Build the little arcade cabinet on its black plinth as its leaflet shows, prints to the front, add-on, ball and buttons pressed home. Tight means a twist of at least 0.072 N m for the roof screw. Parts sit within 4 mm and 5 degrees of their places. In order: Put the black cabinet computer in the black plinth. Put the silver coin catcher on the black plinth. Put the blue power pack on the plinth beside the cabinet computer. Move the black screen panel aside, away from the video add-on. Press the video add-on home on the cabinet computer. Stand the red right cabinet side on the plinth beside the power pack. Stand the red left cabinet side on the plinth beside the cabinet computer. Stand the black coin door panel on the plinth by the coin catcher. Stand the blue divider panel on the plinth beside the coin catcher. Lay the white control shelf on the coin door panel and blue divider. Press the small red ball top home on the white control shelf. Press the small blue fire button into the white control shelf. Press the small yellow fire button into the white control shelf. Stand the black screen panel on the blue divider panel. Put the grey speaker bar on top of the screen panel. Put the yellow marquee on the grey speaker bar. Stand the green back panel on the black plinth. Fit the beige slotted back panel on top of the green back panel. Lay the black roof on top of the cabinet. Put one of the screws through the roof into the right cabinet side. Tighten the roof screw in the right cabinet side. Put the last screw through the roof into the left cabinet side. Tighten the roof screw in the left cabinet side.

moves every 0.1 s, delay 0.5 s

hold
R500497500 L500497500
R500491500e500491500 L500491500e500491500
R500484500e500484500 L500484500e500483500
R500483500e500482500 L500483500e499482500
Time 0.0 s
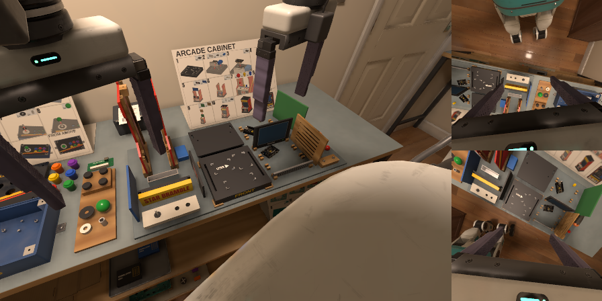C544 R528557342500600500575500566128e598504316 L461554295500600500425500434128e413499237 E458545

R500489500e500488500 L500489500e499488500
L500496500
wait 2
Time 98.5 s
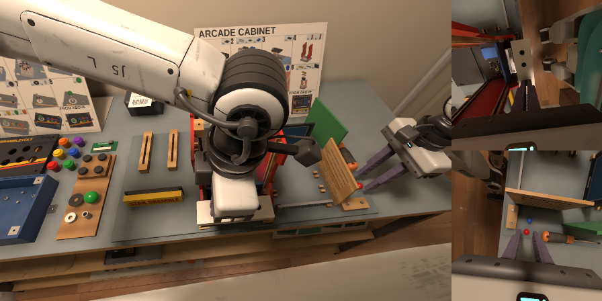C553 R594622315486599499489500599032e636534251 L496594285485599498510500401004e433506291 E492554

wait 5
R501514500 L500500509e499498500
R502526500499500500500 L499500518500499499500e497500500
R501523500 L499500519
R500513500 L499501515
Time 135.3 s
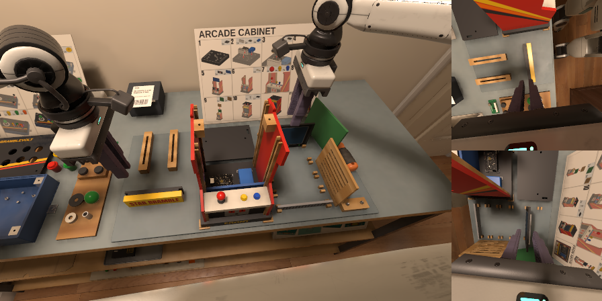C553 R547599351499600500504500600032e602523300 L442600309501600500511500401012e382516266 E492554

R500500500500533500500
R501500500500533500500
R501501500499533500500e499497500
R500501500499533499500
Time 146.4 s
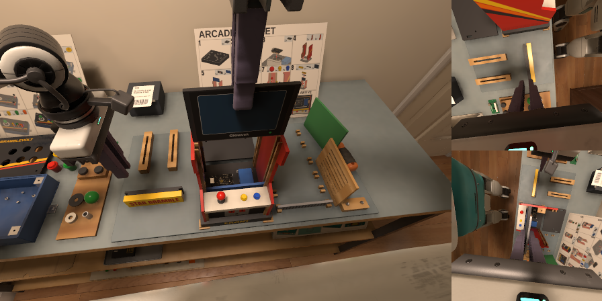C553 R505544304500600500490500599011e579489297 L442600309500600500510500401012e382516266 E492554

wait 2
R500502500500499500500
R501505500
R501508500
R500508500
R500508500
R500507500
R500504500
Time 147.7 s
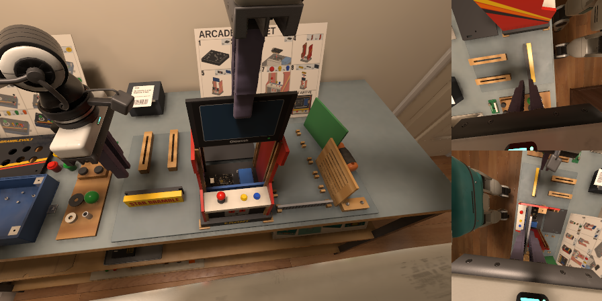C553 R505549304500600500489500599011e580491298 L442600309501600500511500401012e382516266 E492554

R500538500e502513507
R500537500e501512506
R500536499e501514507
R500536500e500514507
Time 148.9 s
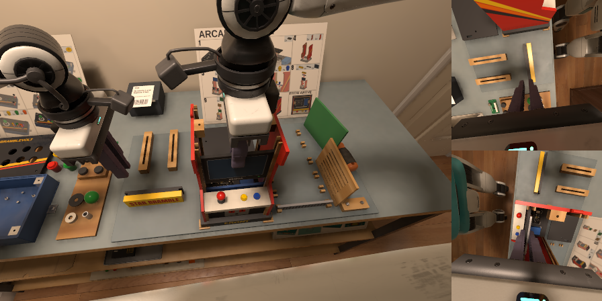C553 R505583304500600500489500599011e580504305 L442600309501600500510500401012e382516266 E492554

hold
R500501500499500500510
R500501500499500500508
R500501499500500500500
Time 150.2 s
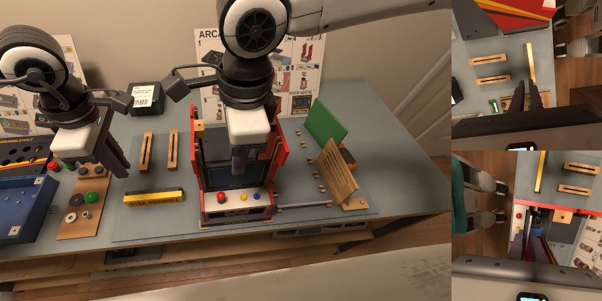C553 R505583304500600500489500599019e580505305 L442600309501600500510500401012e382516266 E492554

R543505496500500499507
R535522497
R525536498
R519544498
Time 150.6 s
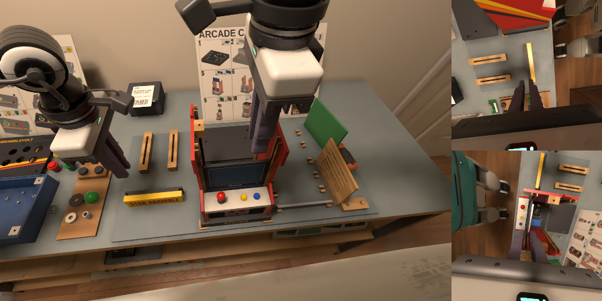C553 R515565303499600500489500599019e591499299 L442600309501600500510500401012e382516266 E492554

R517546499e517521494
R517546499
R516547498500500500500
R516547498
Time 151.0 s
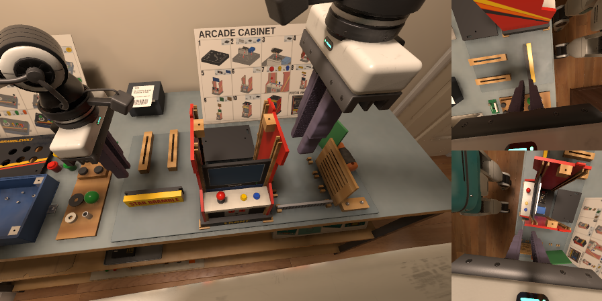C553 R533566302499600500489499599026e607504290 L442599309501600500510500401012e382516266 E492554

R517546498
R517546499e509519492
R514543499
R511537499
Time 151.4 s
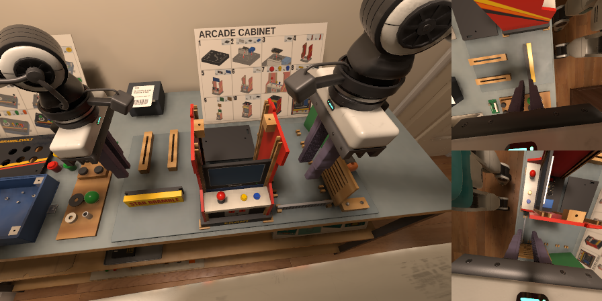C553 R541586301500600500489500599026e615514288 L442599309501600500510500401012e382516266 E492554

R508528499
R505519499
R502511500
R501504500
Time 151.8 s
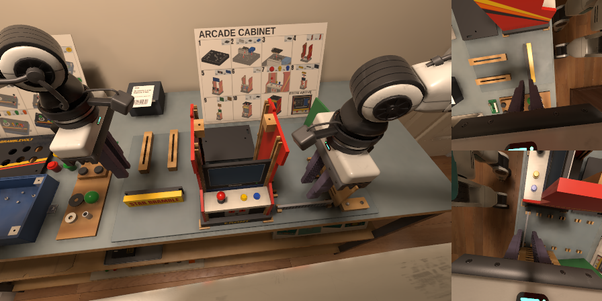C553 R548607301500600500489500599026e620524285 L442599309501600500511500401012e382516266 E492554

hold
hold
hold
R500510501
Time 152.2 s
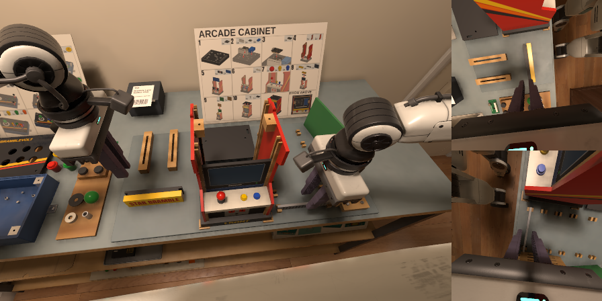C553 R552620300500600500489500599026e621529283 L442599309501600500511500401012e382516266 E492554

R501520502
R501522501
R500518501
R500512500
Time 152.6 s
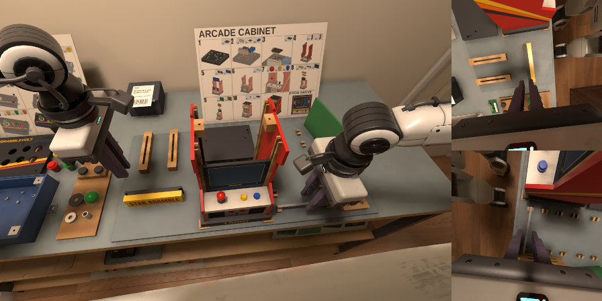C553 R552621300500600500489500599026e621530283 L442599309501600500511500401012e382516266 E492554

R500506499
R500502500
hold
R500500500500500500474
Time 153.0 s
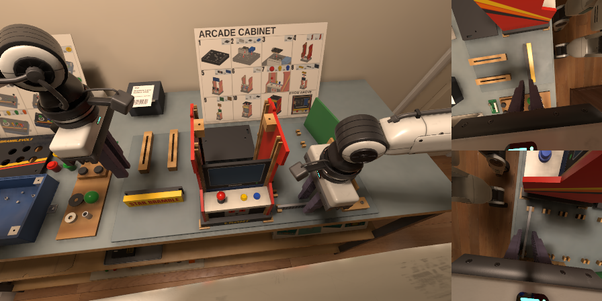C553 R552629301500600500489500599026e620533285 L442599309500600500510500401012e382516266 E492554

hold
hold
hold
hold
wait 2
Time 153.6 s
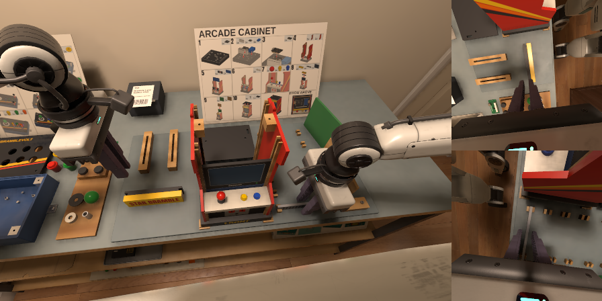C553 R552631301500600500489500599026e620534285 L442599309501600500510500401012e382516266 E492554

hold
R500477500e504488497
R500455500e506479491
R500446500
R500447500
R500447500
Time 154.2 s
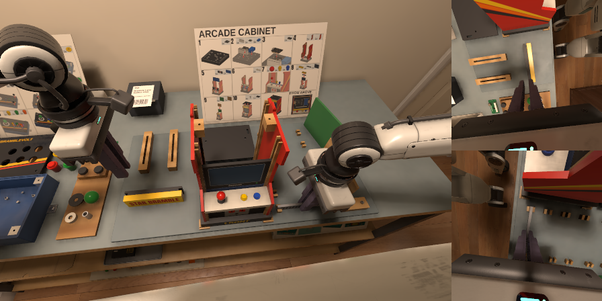C553 R552631301500600500489500599005e620534285 L442599309501600500510500401012e382516266 E492554

R499447500
R497447500
R495447500e495477500
R493447500e493475502
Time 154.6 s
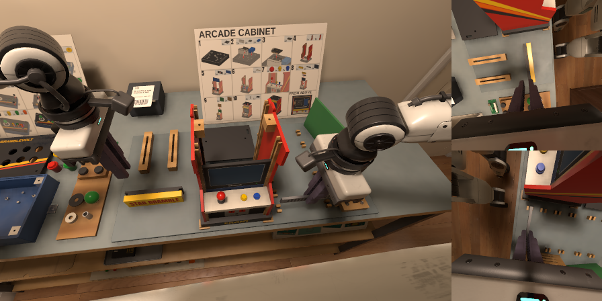C553 R552616301500600501489499599005e622528282 L442600309501600500511500401012e382516266 E492554

R492447501e491477504
R491448501e489477505
R488451501e486476507
R474466502e476475516
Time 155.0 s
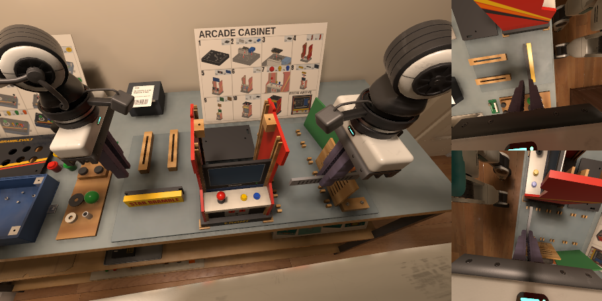C553 R551592301500600501489499599005e624521279 L442599309501600500510500401012e382516266 E492554

R460483502e465476525
R451493503e458478528
R447497504e455481526
R446499503e452484523
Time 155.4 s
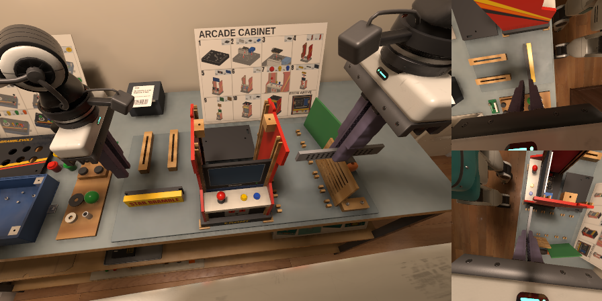C553 R548569301500600500489500599005e620510280 L442599309500600500511500401012e382516266 E492554

R448500503e453488520
R458504503e462493515
R470508502
R481508502
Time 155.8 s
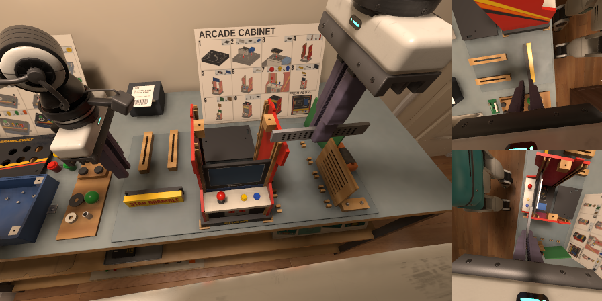C553 R533559302501600500489500599005e606500289 L442600309500600500510500401012e382516266 E492554

R488505501
R494502501
hold
hold
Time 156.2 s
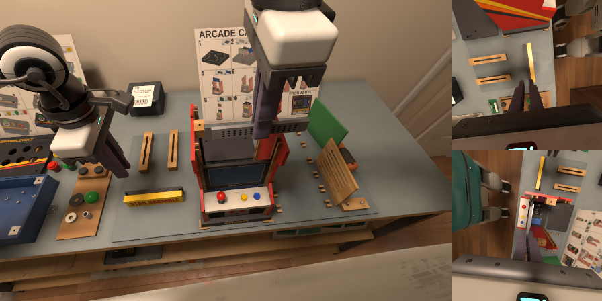C553 R511559303501600500489501599005e586494298 L442600309500600500510500401012e382516266 E492554

hold
hold
hold
hold
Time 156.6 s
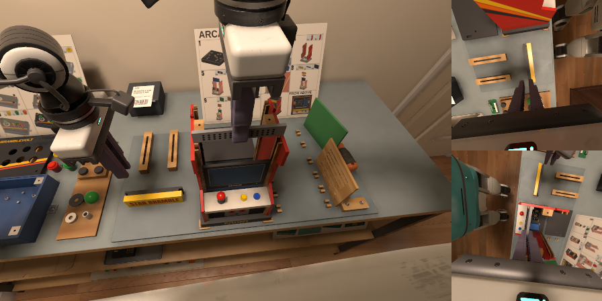C553 R505562303500600500489500599005e580494300 L442600309500600500510500401012e382516266 E492554

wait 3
R500505500
R500510500
R500510500500501500500
R500507500
R500506500
R500505500
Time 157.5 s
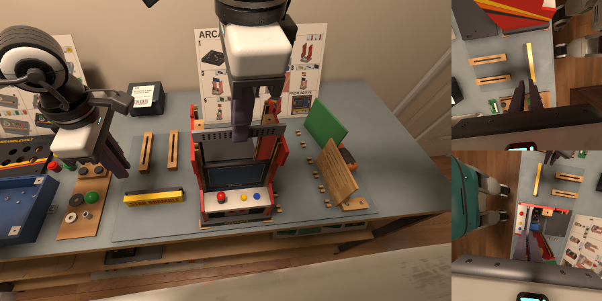C553 R505562303500600500489500599005e580494300 L442600309501600500511500401012e382516266 E492554

R500503500
hold
hold
R500516500
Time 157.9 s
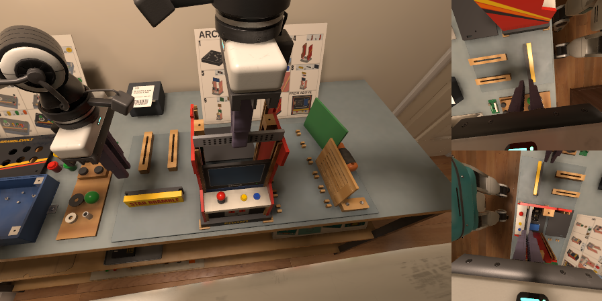C553 R505565303500600500490500599005e580496301 L442600309501600500511500401012e382516266 E492554

R500531500e498510505
R500532500
R500525500
R500516500
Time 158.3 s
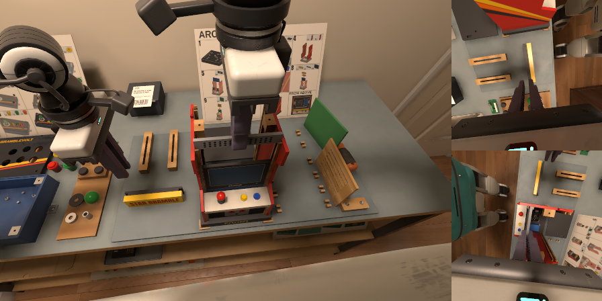C553 R505567304500600500490500599005e580497301 L442600309501600500511500401012e382516266 E492554

R500509500
hold
hold
R500501500500500500510
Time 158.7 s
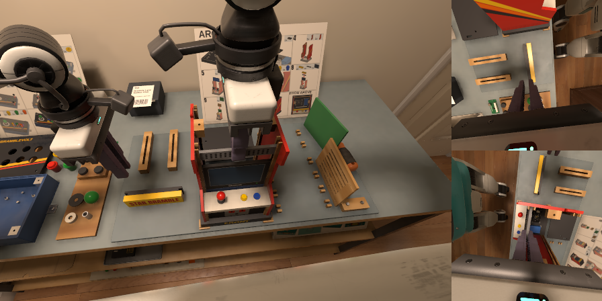C553 R505577304500600500490500599005e580500303 L442599309501600500510500401012e382516266 E492554

R500501500500500500508
hold
hold
hold
